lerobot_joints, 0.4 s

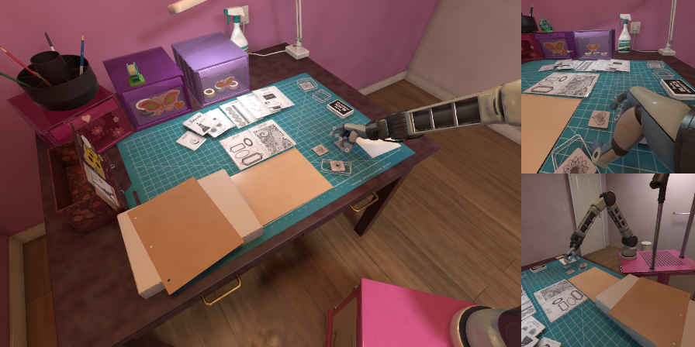R joints -28 27 5 110 90 33 -66, 745 398 807, -39 55 -74, 82 58 -1, 38, tips 12 5 96, 12 74 96, 5 37 62, -8 34 56, -18 33 50. Camera 50 507 1454, 61 14 -78, 23 -97 0
{"j1.pos": -28.3, "j2.pos": 27.3, "j3.pos": 4.6, "j4.pos": 110.2, "j5.pos": 90.4, "j6.pos": 32.8, "j7.pos": -65.9, "grip.pos": 47, "thumb_x.pos": 12.4, "thumb_y.pos": 4.7, "thumb_z.pos": 96.0, "index_x.pos": 12.5, "index_y.pos": 74.3, "index_z.pos": 96.3, "middle_x.pos": 5.2, "middle_y.pos": 36.8, "middle_z.pos": 62.1, "ring_x.pos": -7.9, "ring_y.pos": 34.1, "ring_z.pos": 55.6, "little_x.pos": -17.5, "little_y.pos": 33.0, "little_z.pos": 49.8}

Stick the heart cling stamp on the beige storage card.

{"j1.pos": -26.0, "j2.pos": 34.3, "j3.pos": 3.5, "j4.pos": 98.0, "j5.pos": 76.9, "j6.pos": 44.6, "j7.pos": -58.3, "grip.pos": 48, "thumb_x.pos": 12.4, "thumb_y.pos": 4.5, "thumb_z.pos": 96.2, "index_x.pos": 11.6, "index_y.pos": 74.5, "index_z.pos": 97.0, "middle_x.pos": 5.3, "middle_y.pos": 36.8, "middle_z.pos": 61.7, "ring_x.pos": -8.0, "ring_y.pos": 33.7, "ring_z.pos": 55.3, "little_x.pos": -17.3, "little_y.pos": 33.0, "little_z.pos": 49.8}
